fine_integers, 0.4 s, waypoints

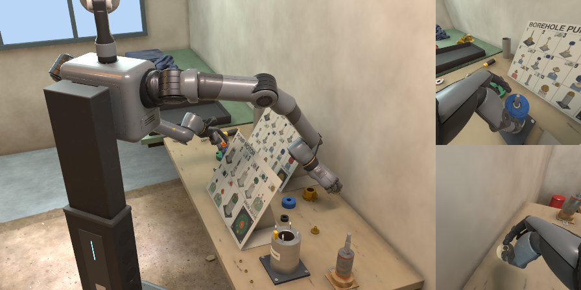R 447 -706 893, 52 -26 -82, -58 -81 -11, 2, tips 16 35 123, 25 61 124, 6 45 64, -14 43 56. L 526 -189 920, 9 -56 -82, -95 -28 9, 42, tips 17 -6 124, 27 -85 125, 6 -44 65, -13 -42 58. Base. Camera -1019 -917 1857, 79 39 -48, 43 -90 -2
44664,-70562,89298,27633,-9475,9179,170,1595,3468,12282,2474,6064,12431,560,4512,6353,-1353,4250,5627,52644,-18921,92003,21491,-15573,5851,4212,1650,-629,12360,2707,-8534,12483,560,-4449,6471,-1348,-4227,5769,0,0,0

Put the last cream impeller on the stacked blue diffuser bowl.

47605,-61089,100511,26940,-10587,9129,0,1873,4473,11979,2378,5005,12054,560,4517,6349,-1342,4254,5618,53433,-7086,97398,21006,-18181,4818,4888,1654,-140,12354,2775,-8993,12474,560,-4427,7482,-1323,-4063,6653,-4,0,-3
